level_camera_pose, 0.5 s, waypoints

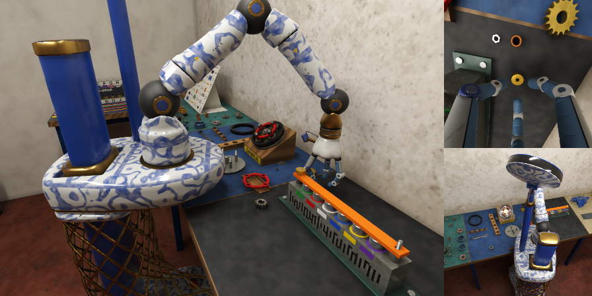R 307 449 724, 0 100 0, 100 0 3, 40, tips 0 -28 146, 24 14 147, -24 14 146. Base. Camera 509, -2 41 91, 100 4 0
R577612431500600500600500503040t500500500i500500500m500500500 B500500500

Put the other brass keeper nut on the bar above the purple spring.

R576622431500600500600500503034t500502500i497498499m503498499
